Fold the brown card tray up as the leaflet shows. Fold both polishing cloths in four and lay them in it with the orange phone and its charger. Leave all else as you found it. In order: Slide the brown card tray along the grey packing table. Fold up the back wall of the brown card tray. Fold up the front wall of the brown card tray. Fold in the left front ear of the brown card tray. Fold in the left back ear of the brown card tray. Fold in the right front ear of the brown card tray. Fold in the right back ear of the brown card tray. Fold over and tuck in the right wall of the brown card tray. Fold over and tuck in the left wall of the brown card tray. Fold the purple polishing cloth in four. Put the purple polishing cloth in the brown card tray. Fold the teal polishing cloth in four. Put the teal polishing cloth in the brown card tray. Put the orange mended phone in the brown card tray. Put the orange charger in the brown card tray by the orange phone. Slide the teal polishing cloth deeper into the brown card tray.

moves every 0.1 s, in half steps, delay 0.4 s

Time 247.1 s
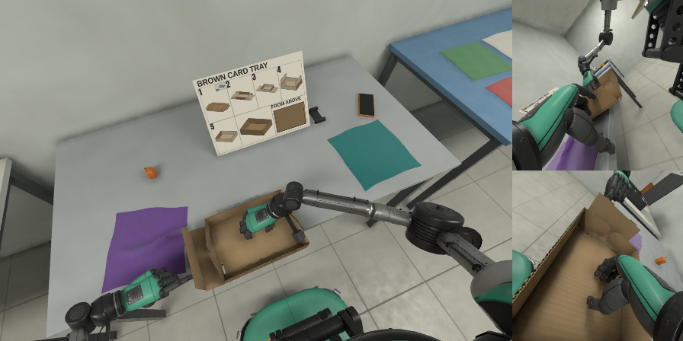C559 R494693313499600500404499473044t515519624i521579625m504576625r488578622l473580609e597637299 L435684273548582532425557466068t515512623i515401625m506456574r490460566l479461559e429627186

Rt502503500i500494500m500502500 L492520486506494502500i500501500
Rm500501500 L491520490
Rt501502500 L491522497
Rt501501500 L492522499
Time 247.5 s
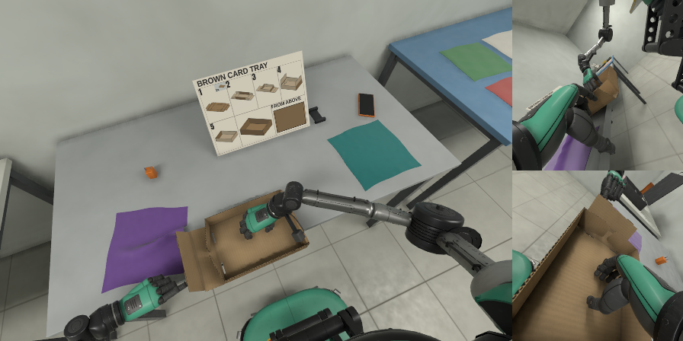C559 R494693313499600500404499473044t515519624i521579625m504576625r488578622l473580609e597636299 L433687270545581537426557465066t515512623i516405626m506456574r490460566l479461559e431628183

L492522499i499493499
Rt502501500 L494516500i499489498
Rt502501500i499494499 Li499490498
Rt502500500
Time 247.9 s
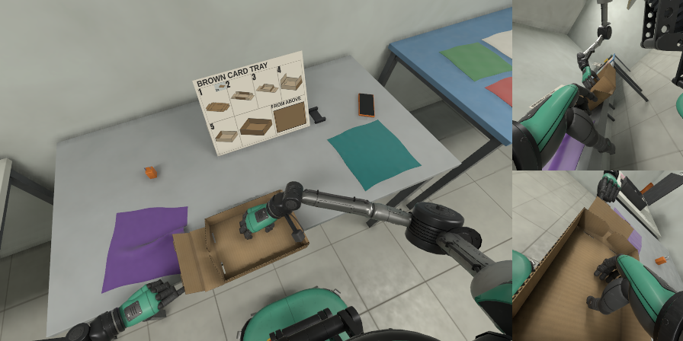C559 R494693313499600500404499473045t515518624i521578626m504577625r488578622l473580609e597637299 L432691268543581540426557465066t515512623i516406626m506456574r490460566l479461559e432630183

Li500497499
Rt502500501 L499500502
Rt502500501
L499500504i500498499
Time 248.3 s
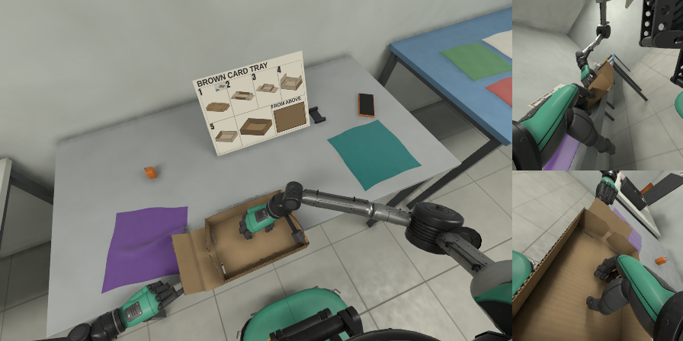C559 R494693313499600500404499473045t515518624i521577625m504577625r488578622l473580609e597637299 L431693268543581539426557465071t515512623i515395624m506456574r490460566l479461559e433631184

Rt502499501i500495500m500501501 L498502506
hold
Rt502498501i500496500 Li500498499
Li500498499
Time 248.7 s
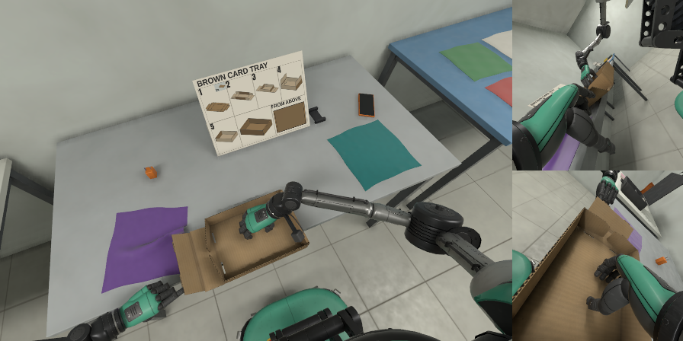C559 R494693313499600500404499473045t515518624i521577625m504577625r488578622l473580609e597636299 L431693268543581539426557464071t515512623i515395624m506456574r490460566l479461559e433631184

Rt502497501
hold
R511528500t502494501i500499501m500504501r500503500l500503500
R511516500t502487500i500506500m500511500r500508500l500508500
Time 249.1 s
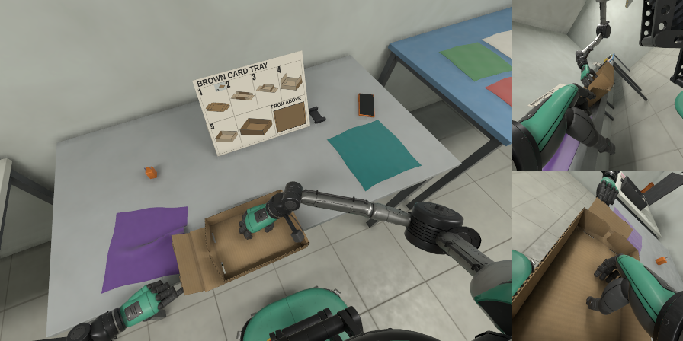C559 R494693313499600500404499473045t515518624i521577625m504577625r488578622l473580609e597636299 L431694268543581539426557464070t515512623i515398625m506456574r490460566l479461559e433631185

R511506498t503478500i500514501m500519500r500513500l500512498
R508494495t502471498i500522500m500524499r500516500l500513496
R505482493t500480498i500527498m500527498r500516500l500513495
R500470496t498494499i500517498m500512499 Li500495498
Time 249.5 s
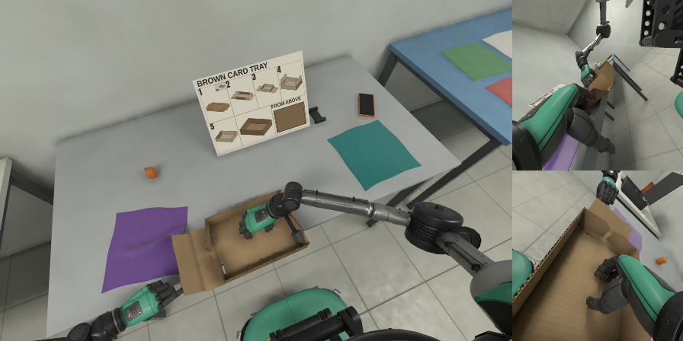C559 R495693313499600500404500473048t515516625i521578626m504580625r488581622l473584610e597636299 L431694268543581539426557464070t515512623i515399625m506456574r490460566l479461559e433631185

R501468496t498502500i500503499m500500501
R501468496t498504501i500496501m500493501
R500470496499498502500t499498499i500501500m500499501r500505500l499503498
R488470491498496506500t500496499
